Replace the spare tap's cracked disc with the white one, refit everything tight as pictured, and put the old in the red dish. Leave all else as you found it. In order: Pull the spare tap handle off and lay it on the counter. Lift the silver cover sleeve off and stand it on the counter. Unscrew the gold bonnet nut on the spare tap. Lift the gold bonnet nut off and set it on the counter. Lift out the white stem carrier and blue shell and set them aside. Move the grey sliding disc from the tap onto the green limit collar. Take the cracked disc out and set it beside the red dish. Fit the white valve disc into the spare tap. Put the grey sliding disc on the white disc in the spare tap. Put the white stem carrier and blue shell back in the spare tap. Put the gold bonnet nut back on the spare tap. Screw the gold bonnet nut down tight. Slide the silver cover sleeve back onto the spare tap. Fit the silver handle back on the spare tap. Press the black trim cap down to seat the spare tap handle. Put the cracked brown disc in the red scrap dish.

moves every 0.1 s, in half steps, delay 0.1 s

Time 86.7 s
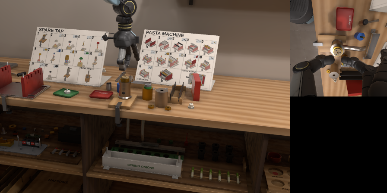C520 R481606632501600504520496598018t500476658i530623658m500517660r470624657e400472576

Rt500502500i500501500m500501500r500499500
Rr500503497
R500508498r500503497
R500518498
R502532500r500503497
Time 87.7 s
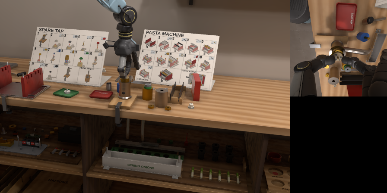C520 R481615632501600504520496598016t500479658i530625657m500518660r470616664e403476578

hold
R500500500r500505496
Rt500502500m500499500r500505496
Rt500505500m500496500
hold
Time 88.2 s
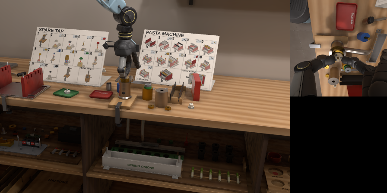C520 R481615632501600504520496598015t500480658i530625657m500518660r470623658e403477578

Rt500504500m500496500
Rt500504500m500496500
Rm500496500
Rt500498500m500496500
Rm500495500
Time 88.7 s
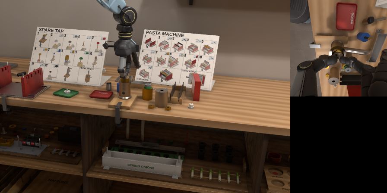C520 R481615632501600504520496598004t500485658i530625657m500512660r470623659e403477578

Rt500501499m500499499
Rt500504498i500496504m500498498r500499501
R500498500i500493506r500496504
R500490500t500504499i500493506r500494505
R498478500t500502500i500493506r500494505
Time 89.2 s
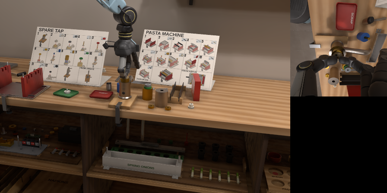C520 R481615632501600504520496598003t500485657i530622660m500510659r470621660e403477578

R494464501i500493505m500497499r500495504
R486458503500496500500i500495503
R469472507500494500500t500502499
R449498509500494500500i500496503
R430522515500494500500i500493504e465488510
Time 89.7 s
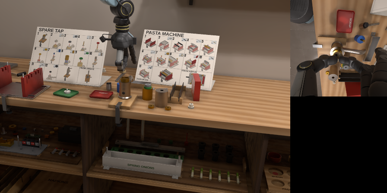C520 R477607633501600504518496598003t500485658i530612667m500511660r470614666e399472576

R416534519500492500500
R407542521500492500500
R406542518500492502500
R406542518500492502500
R405542520500492500500
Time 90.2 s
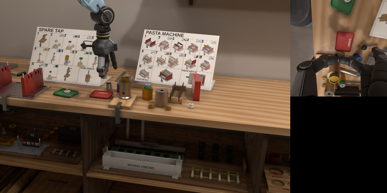C520 R454617637500600504511496599003t500485658i530605671m500511660r470614666e390469579

R405544520500492500500
R408546519500492500500
R424556514500492500500
R445566510500492500500
R471566505500494502500
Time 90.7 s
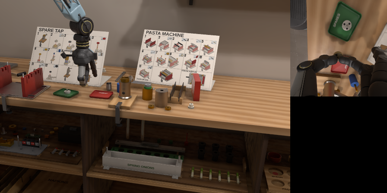C520 R431631642501600504503496600003t500485658i530605671m500511660r470614666e382470585

R490554501
R498538500
R500524500
R500512500
hold
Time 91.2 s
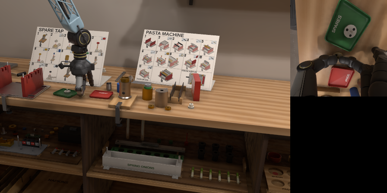C520 R428642642500600504501496600002t500485658i530605671m500511660r470614666e386477590

hold
R500500500500498500500t500501500m500498499
R500500500500496500500t500500499m500499500
Rt500499500m500501500
R500500500500502500500t500499500
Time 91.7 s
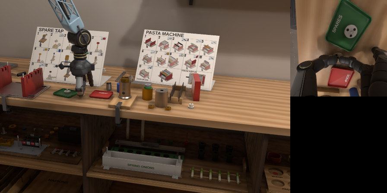C520 R428642642500600504500496600003t500485657i530605671m500511660r470614666e386477590

Rt500499500m500502500
Rt500498500
Rt500494500i500501499m500506500r500501499
R500498500t500494500i500510494m500506500r500505496
R500488500t500496500i500512492r500508493e488494501
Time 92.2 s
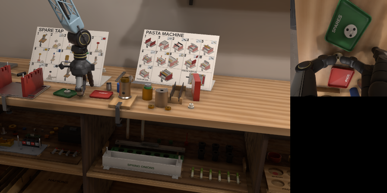C520 R428642642500600504501496600008t500482657i530605671m500514660r470614666e386477590

R500474500t500499500i500512492r500508493e483484494
R496454502500492498500i500511492r500506495
R487438505500482500500i500508494r500504497
R464436514500474500500i500505496
R443446524500472500500
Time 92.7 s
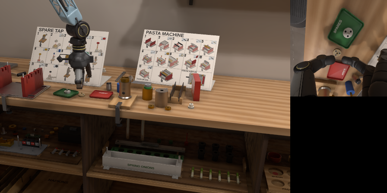C520 R427631643500600505492495600016t500479657i530624658m500518660r470625657e382472587

R430464531498472500500
R432480531498472500500r500501499
R447508525500474500500
R466528515500478502500
R485536507500484502500
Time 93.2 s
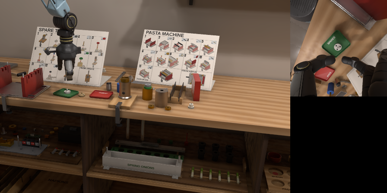C520 R411627650499600504467496594016t500479657i530624657m500518660r470623658e374467584

R496530504500492500500r500502498
R500516500
hold
hold
hold
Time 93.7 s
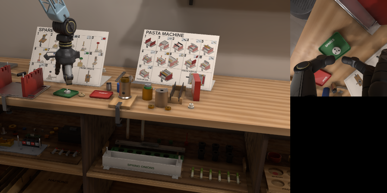C520 R410632651499600504462496593016t500479657i530624657m500518660r470623659e376470587

hold
R497504494500498500500
R495512489
R497528492
R498542498
